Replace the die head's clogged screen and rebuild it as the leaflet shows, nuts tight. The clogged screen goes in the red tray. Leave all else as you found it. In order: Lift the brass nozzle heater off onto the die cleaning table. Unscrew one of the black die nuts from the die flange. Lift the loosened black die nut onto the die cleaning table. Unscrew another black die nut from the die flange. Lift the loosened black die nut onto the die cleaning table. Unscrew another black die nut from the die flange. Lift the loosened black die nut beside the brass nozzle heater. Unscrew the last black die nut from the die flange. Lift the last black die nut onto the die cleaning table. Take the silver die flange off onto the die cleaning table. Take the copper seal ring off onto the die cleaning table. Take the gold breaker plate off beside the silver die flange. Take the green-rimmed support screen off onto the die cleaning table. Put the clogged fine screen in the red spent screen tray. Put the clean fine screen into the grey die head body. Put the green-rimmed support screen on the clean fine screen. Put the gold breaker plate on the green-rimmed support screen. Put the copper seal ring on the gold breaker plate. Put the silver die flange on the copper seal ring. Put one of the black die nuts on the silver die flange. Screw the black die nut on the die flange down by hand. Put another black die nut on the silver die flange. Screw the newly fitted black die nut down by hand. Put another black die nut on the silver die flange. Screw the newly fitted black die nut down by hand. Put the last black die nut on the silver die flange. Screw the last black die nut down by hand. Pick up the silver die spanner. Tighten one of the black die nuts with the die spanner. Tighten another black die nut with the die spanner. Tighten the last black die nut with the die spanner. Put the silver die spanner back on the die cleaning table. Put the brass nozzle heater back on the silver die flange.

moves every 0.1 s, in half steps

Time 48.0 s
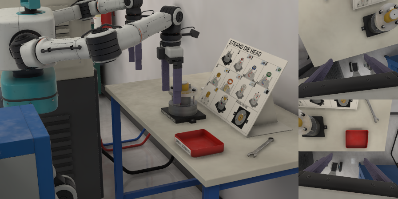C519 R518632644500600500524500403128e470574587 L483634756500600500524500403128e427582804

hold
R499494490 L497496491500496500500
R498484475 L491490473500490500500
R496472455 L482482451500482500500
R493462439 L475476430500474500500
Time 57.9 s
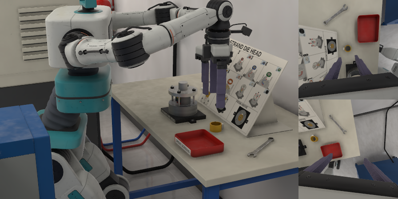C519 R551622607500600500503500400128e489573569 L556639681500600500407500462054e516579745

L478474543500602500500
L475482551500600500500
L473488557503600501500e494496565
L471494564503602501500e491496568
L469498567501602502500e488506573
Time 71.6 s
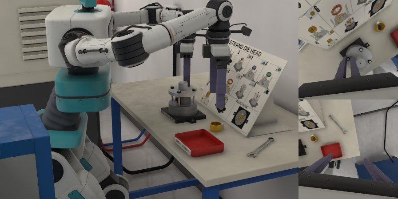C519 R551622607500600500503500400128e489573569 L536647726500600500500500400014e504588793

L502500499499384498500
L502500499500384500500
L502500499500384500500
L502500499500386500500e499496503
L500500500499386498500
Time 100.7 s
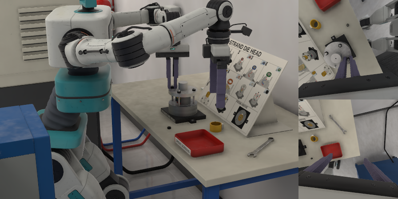C519 R551622607500600500503500400128e489573569 L521648720500600500401500487012e504588792

L500500500500384500500
L500500500500384500500
L500500500500384500500e499494503
L500500500500384500500
L500500500500384500500
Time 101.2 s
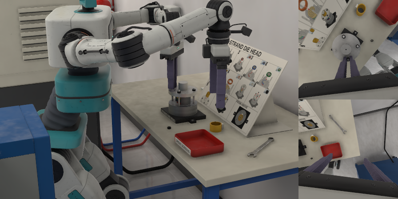C519 R551622607500600500503500400128e489573569 L521648720500600500468500405012e504587793

L500500500500384500500
L500500500500384500500e499490503
L500500500498384501500
L500500500498386501500
L500500500500386500500
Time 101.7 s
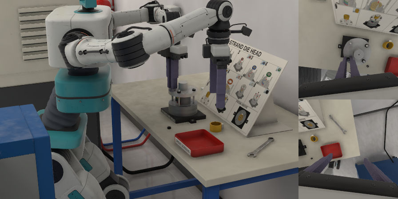C519 R551622607500600500503500400128e489573569 L521648720500600500570500429012e504585793

L500500500500384500500
L500500500500384500500e499494503
L500500500500410500500
L500500500500458500500
L500500500500490500500
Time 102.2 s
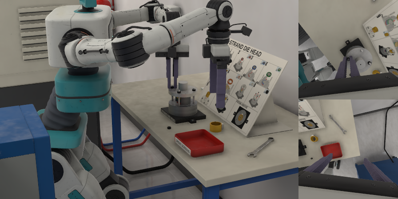C519 R551622607500600500503500400128e489573569 L521648720500600500600500495012e504585793

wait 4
L500500500500500500510
L500500500500500500507
hold
hold
hold
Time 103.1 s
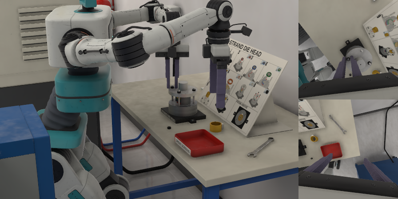C519 R551622607500600500503500400128e489573569 L521648720500600500600500495019e504585793

hold
L500500500500526500500
L500500500500574500500
L500500500500606500500e500502500
L500500500500614500500
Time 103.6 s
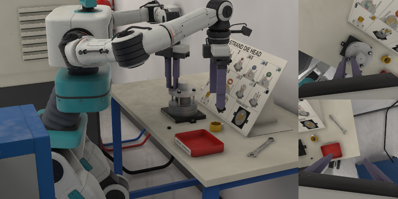C519 R551622607500600500503500400128e489573569 L521648720500600500580500440019e504585793

L500500500500614500500
L500500500500616500500
L500500500500616500500e500502500
L500500500500616500500
L500500500500616500500
